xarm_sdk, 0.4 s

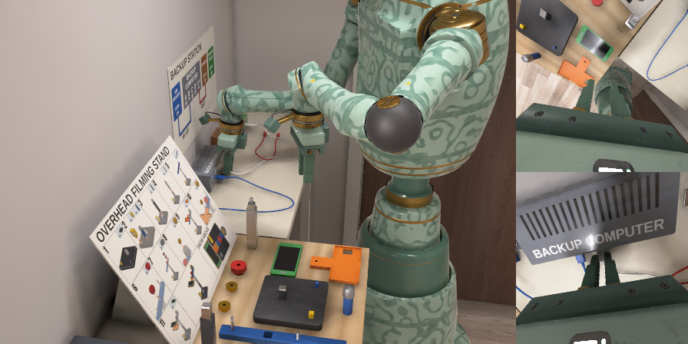R 460 -215 31, 10 -3 -99, -39 -92 -1, 11. L 337 177 207, 0 0 -100, 0 -100 0, 28. Base. Camera 656 1329 846, -16 -87 -47, -98 19 -1
right.set_servo_cartesian([459.7, -214.7, 31.2, -179.5, -5.9, -23.1])
right.set_gripper_position(84)
left.set_servo_cartesian([337.3, 177.0, 207.3, 179.7, -0.2, 0.1])
left.set_gripper_position(219)
base.move(0.0, 0.0, 0.0)

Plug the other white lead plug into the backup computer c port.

right.set_servo_cartesian([470.4, -219.6, 32.0, -179.4, -6.3, -23.2])
right.set_gripper_position(46)
left.set_servo_cartesian([337.7, 176.7, 207.2, 179.7, -0.1, 0.1])
